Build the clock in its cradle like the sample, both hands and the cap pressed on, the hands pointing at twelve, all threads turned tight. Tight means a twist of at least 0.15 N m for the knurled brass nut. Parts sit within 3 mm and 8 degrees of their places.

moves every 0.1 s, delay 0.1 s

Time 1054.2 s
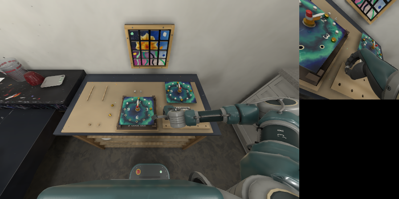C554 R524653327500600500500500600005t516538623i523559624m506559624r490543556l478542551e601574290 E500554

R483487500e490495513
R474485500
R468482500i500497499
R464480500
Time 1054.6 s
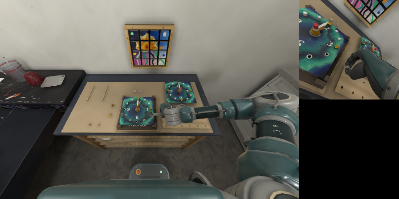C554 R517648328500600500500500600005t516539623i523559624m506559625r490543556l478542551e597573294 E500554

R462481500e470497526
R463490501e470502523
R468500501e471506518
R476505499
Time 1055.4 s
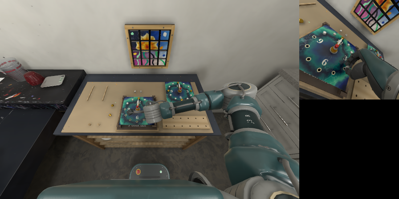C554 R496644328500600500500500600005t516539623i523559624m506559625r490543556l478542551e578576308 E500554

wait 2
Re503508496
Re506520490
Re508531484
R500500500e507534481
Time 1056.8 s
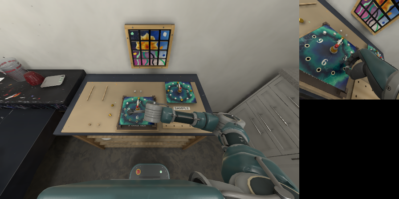C554 R496644328499600500499500600005t516539623i523558624m506559625r490543556l478542551e578608289 E500554

hold
R499501499
R499503498
R499505498
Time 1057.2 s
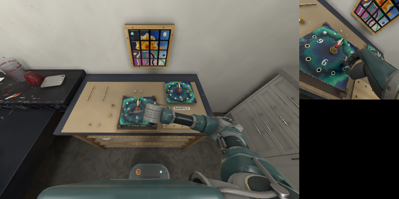C554 R496644328499600500499500600005t516539623i523558624m506559625r490543556l478542551e578609288 E500554

R499505498
R499504499
R499504499
R499504499
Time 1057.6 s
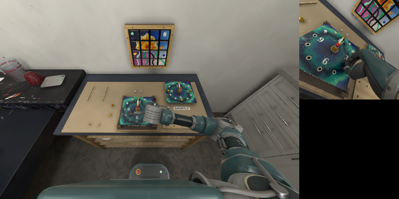C554 R496646328499600500499500600005t516539623i523558624m506559625r490543556l478542551e578610287 E500554

R499504499
Rt499508498i499496499m500493497
Rt499510497i499495499m500492496
Rt499511496
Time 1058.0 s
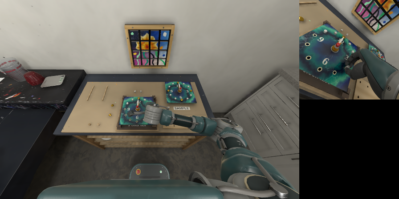C554 R496647328499600500499500600004t516539623i523558624m506559625r490543556l478542551e578610287 E500554

Ri499495498
hold
Rm500491496
hold
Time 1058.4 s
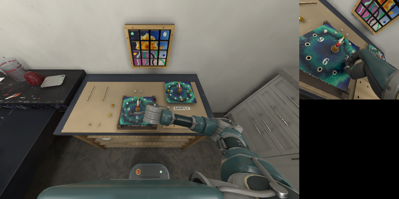C554 R496647328499600500499500600004t516540623i523558624m506559625r490543556l478542551e578610287 E500554

hold
R499504499
hold
hold
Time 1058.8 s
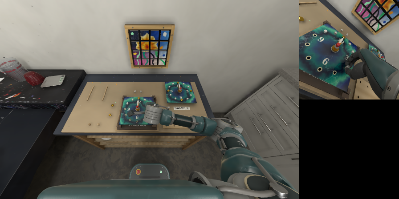C554 R496647329499600500499500600004t516539623i523558624m507559625r490543556l478542551e578610287 E500554

R500503498
hold
hold
hold
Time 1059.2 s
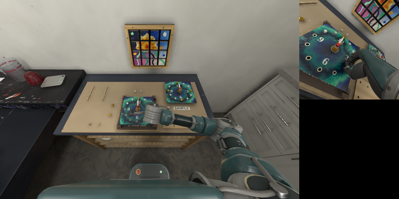C554 R496647328499600500499500600004t516539623i523558624m507559625r490543556l478542551e578610287 E500554

hold
hold
R499500499t500506498i499498499m500496498
R499501499t500499500i500499500m500499500
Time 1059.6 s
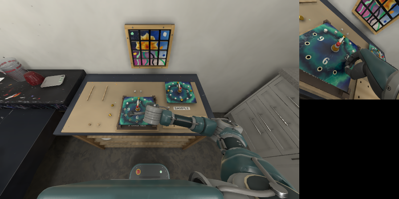C554 R496648328499600500499500600004t516539623i523558624m507559625r490543556l478542551e578610287 E500554

Ri500501500m500501500
Rt500499500i500502500m500502500
Rt500499500i500503500m500503500
Rt500498500i500503500m500503500
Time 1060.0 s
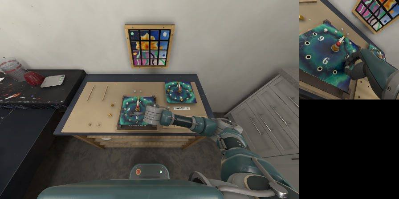C554 R496648328499600500499500600009t516536623i523560624m507561625r490543556l478542551e578610287 E500554

Rt500489500i500509500m500509500r500499502l501498502
R499499499t500488501i500509501m500509500r500498506l501498503
R499496499t500490501r500500505l500498506
R499493499i500503501r500500503
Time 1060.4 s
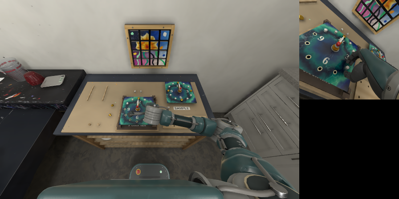C554 R496648328499600500499500600028t515526624i523569625m507570625r490541560l479540554e578610287 E500554

R499489499r500500502l500500504
R499487499r500500502
R499484499t500499500r500500502
R499482499r500500502l501500501
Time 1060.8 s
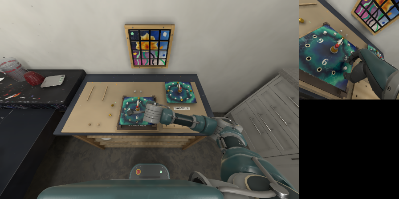C554 R496642328499600500499500600033t515523624i523571625m507571625r490542564l478539559e578609288 E500554

R499481499
R499483499r500499501
R499489499r500499501
hold
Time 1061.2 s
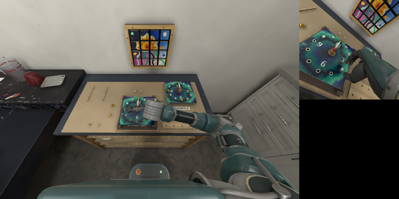C554 R496636328499600500499500600033t515523624i523571625m507571625r490541565l479539559e577607290 E500554

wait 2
Rt500499500i500502500
Rt500492502i499511502m499492496
Rt499480502i496523502m498476477
Rt500472500i496529499m499476462
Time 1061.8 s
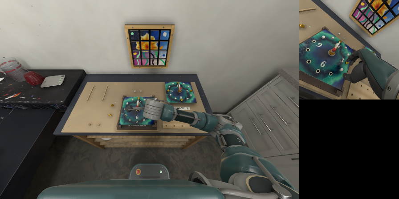C554 R496636328499600500499500600039t515517625i523579627m506565621r490540566l479539559e577607290 E500554

Rt500475497i495522496m498486463
Rm501495475
Rt500493498i496505498
Rm501499494
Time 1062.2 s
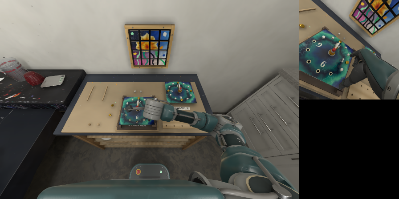C554 R496636328499600500499500600070t515489623i517605624m505544578r490540566l479539559e577607290 E500554

hold
Rm500500499 B503504500
B511513499
B521526499
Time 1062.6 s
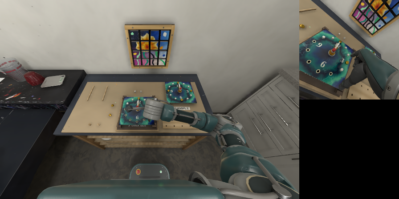C554 R496636328499600500499500600072t515488623i515606624m506543574r490540566l479539559e576607291 E500554

B527534499
B527534499
B519524499
hold
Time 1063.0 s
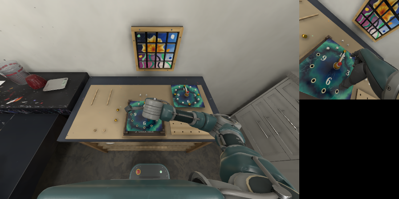C554 R497636328500600499499501600072t515488623i515606624m506543574r490540566l479539559e579607289 E500554

hold
R503498496
hold
hold
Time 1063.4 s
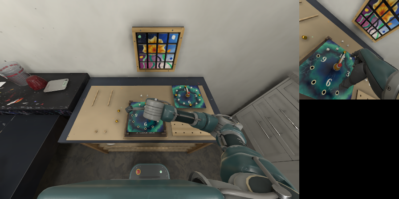C554 R496636328499600500499500600072t515488623i515606624m506543574r490540566l479539559e577607291 E500554

hold
hold
hold
hold
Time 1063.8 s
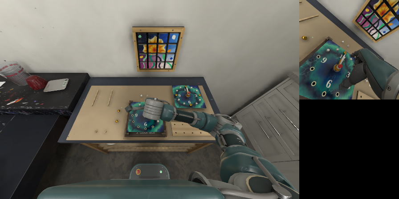C554 R496636328499600500499500600072t515488623i515606624m506543574r490540566l479539559e577607290 E500554

hold
R491498501500501500500t500505501i500499500
R482497504500502500500t500511502i499494502
R474498506500504500500t500514501i499489502
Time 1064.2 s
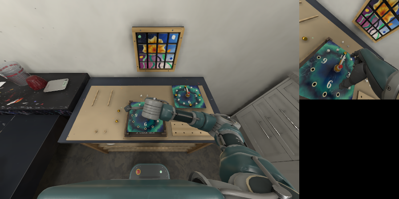C554 R494635329499600500500500600068t515491624i515605624m506543574r490540566l479539559e576608291 E500554

R471501506500504500500t500513497i500485499
R468505507500505499500t500510492i500488496
R466509508500505499500t500511485i500491490
R463511509501505500500t501509486i501490484e462504509
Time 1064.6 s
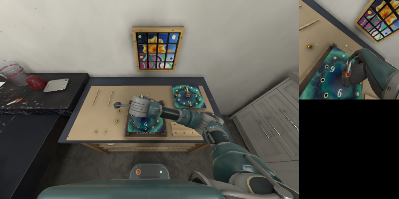C554 R481637332500600499507501600039t515510616i515586620m506543574r490540566l479539559e559611296 E500554

R462512509501505500500t501510490i501489487e463502508
R462512509501505500500t501505496i502490493
R462512509500506500500i500497498
R462512509500506500500t501504500i501496500
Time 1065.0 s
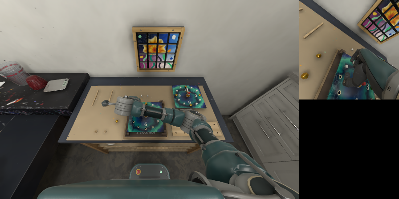C554 R467642336500600500513500599024t516519607i517573608m506543574r490540566l479539559e547612299 E500554

R463513509500505500500i500497500e462497502
R466516508501504500500e468491506
R470519507501504501500t499499499e473485509
R475519505500504501500t500502499i501496499m500500498r500500499l500500499e476485509
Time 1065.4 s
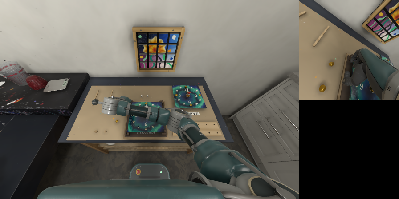C554 R452649340500600500521500598020t517522607i517570608m506543574r490540566l479539559e529609301 E500554

R479518504500503500500t500499500i500499500m501500500r500500501l500499500e479486507
R483516503500502500500t500503499i500497499m500500499r500500499l500500499e482490504
R487514503500502500500t500501500i500502500m500500501r500500501l500500501e485494501
R491511502
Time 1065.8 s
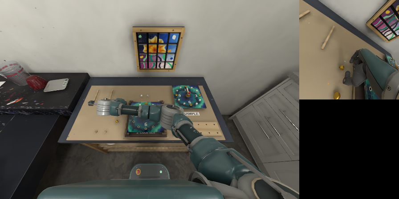C554 R444656341501600500525500597017t517524606i517568607m506543574r490540565l478539559e521604302 E500554

R494508501500501501500
R497505500t500499500
hold
hold
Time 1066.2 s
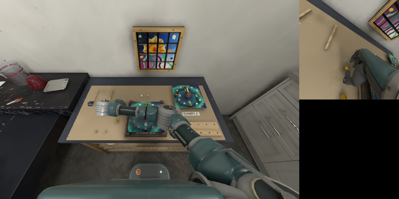C554 R443658342500600500526500597018t517524606i517570607m506543574r490540566l478539560e519605302 E500554

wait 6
R501499499
hold
hold
hold
R500500499501497500500t500501500
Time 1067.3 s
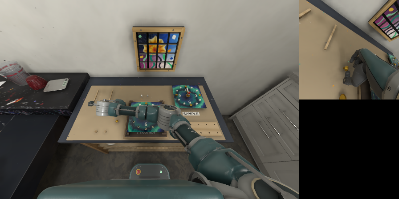C554 R443658342500600500526500597018t517523606i517570607m506543574r490540566l478539560e519605302 E500554

R500500497501493500500t500504499i500497499m500500499r500500499l501500499
R500501496500489500500t500501500i500499500m500501500r500499500l501500500
R499501496500487500500t500504499i500496499m500500499r500500499l500500499
R499502497500490500500t500500501i500500501m500500501r500500501l500500501
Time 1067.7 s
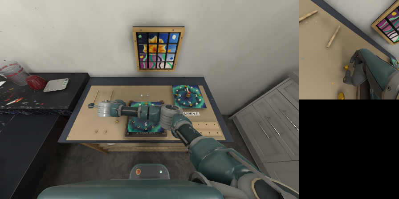C554 R443659341500600500513500599015t517526606i517568607m506544574r490540566l479539559e523605303 E500554

R500503498500495500500t500501500i500498500m500499500r500500499l500500499
R500505499t500499501i500501501m500500501r500500501l501500500
R500506499t500499500
R500506499
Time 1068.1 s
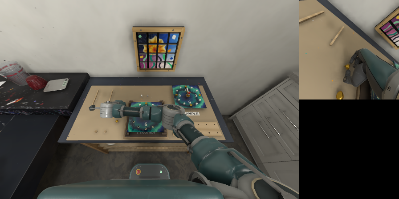C554 R443660341500600500508500600014t517526606i517568607m506543574r490540566l479539559e524606302 E500554

R500504499
R500503499
R500502499
R500503499
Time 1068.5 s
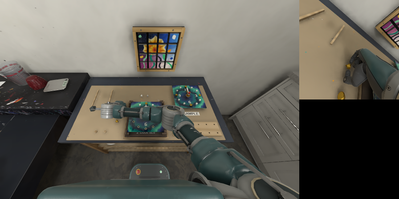C554 R443662341500600500508500600015t517526606i517568608m506544575r490540566l479539559e524606302 E500554

hold
R500502499
R499501499
R499502499
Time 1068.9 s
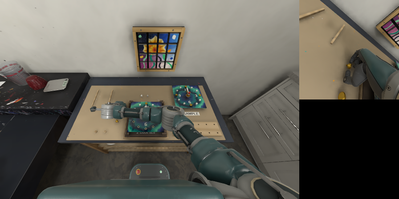C554 R443663341500600500508500600015t517526606i517568607m506544575r490540566l479539559e524607302 E500554

R500502499
R500499499
R500499499i499501501
hold
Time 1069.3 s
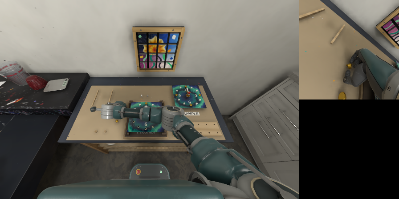C554 R443663341500600500508500600015t517526606i517568607m506544575r490540566l479539559e524607302 E500554

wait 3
Rt500502500i500498500
R499500499t501505500i501495500
hold
Ri500495500
Ri500495500
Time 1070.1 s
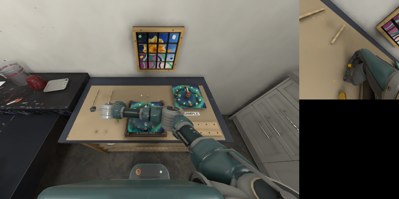C554 R442663341500600500508500600009t518530606i518564608m506544575r490540566l479539559e523607301 E500554

Rt500501500i501495500
Ri501498500
Rt500501499i500499499m500500499r500500499
Rt500504498i500496498m500500497r500500497l500500498
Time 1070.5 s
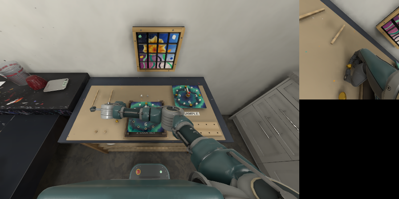C554 R442663341500600500508500600007t518530606i519561608m506544575r490540566l479539559e523607302 E500554

Rt501506497i501494496l500500497
Ri501494497m500500497r500500497
Rt500506498i501492497m500500497r500500497l501501497
Rt500506498m500500497r500500497
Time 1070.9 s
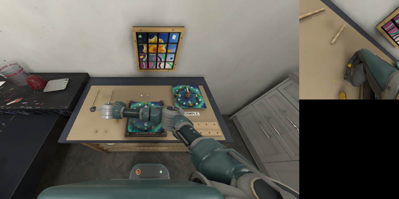C554 R442663341500600500508500600004t518532605i518560607m506544570r490540562l479539556e523607301 E500554

Rm500500497r500500497l501501498
Rm500500497r500500497l500500498
R500498499
R500497499m500500497r500501497l500500498
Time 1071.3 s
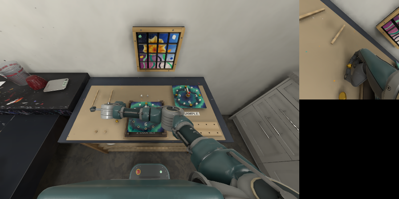C554 R442663341500600500508500600004t518533606i518560608m506544567r490540559l479540553e523607301 E500554

R500494499
R500492499
R500488500m500501498r500501499l500501499
R500486500
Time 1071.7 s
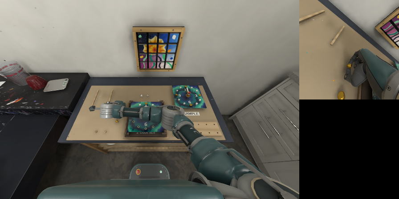C554 R442660341500600500508500600004t518533606i518560608m506544564r490541557l479540552e524606302 E500554

R500484499
R500482499r499502499l500501500
R500477499e501490507
R500472499e501482512
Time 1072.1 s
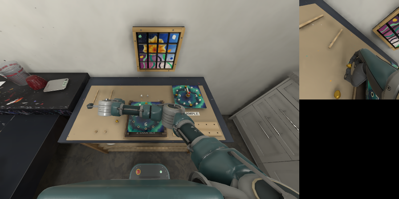C554 R442652341500600500508500600005t518533606i518560608m506545563r490543556l478542551e524603304 E500554

R500469499e501477515
R500468500e500474516
R499471499e500474515
R500476499e500479511
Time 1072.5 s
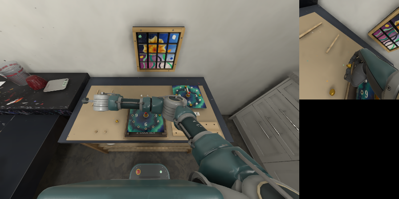C554 R442641341500600500508500600005t518533606i518560608m506545563r490543556l478542551e525596309 E500554

R500482499
R500487499
R500493499
hold
